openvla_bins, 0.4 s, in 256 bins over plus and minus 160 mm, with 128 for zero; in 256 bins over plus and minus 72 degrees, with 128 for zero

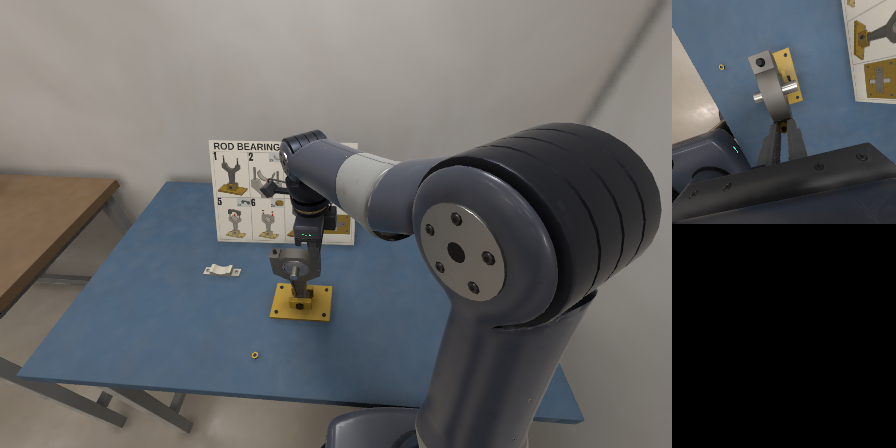R -44 55 615, 1 71 70, 9 -70 71, 12. Base. Head 2 45. Camera 693, 0 -70 -71

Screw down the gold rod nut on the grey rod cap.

128 128 128 129 185 185 20 128 128 128 128 128
